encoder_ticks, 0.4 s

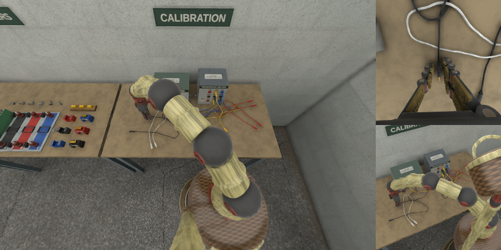R joints -36 49 25 60 0 46 -49, 622 428 20, 0 0 -100, -100 9 0, 21. Torso joints 273. Base. Camera 42 190 925, 46 -5 -88, -10 -100 0
1641,2604,2330,2725,2049,2577,1487,21,273,0,0,2048

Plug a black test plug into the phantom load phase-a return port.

1639,2604,2332,2727,2043,2570,1495,11,273,0,0,2048
